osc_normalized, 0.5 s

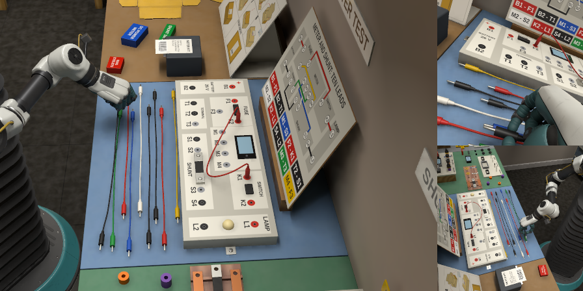R 306 -388 51, 23 8 -97, 47 -88 3, 0, tips 18 35 106, 19 56 107, 7 45 63, -11 43 56, -22 42 51. Base. Camera -599 -1324 1131, 60 40 -69, 58 -82 3

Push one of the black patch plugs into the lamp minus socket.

[-0.204, -0.455, 0.097, -0.235, 0.333, -0.257, 1.00, 0.006, 0.021, -0.019, 0.008, -0.026, -0.022, 0.000, 0.000, 0.000, 0.000, 0.000, 0.000, 0.000, 0.000, 0.000, 0.000, 0.000, 0.000]
